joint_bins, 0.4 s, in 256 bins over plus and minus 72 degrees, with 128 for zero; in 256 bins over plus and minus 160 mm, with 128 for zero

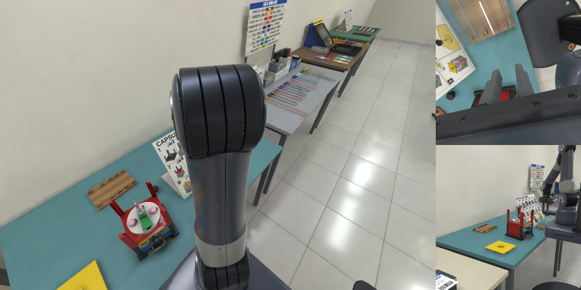R joints 38 15 124 0 42 57, 266 -159 950, -1 0 -100, -100 9 1, 25. Torso joints 531. Base. Camera -6 91 1560, 47 -54 -70, -75 -66 0

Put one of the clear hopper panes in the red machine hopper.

143 138 121 128 125 109 58 128 128 128 128
